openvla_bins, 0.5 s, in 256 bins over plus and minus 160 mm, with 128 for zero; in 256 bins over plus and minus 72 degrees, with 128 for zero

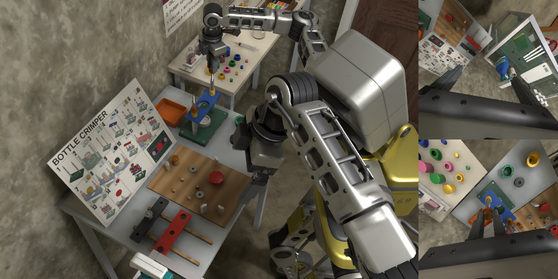R 11 -260 1392, 0 63 77, 50 67 -55, 19. L 61 58 730, -29 61 74, 3 78 -63, 110. Base. Camera 1953, 0 -63 -78

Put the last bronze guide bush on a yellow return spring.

128 137 138 128 128 128 21 128 128 128 128 128 128 255 128 128 128
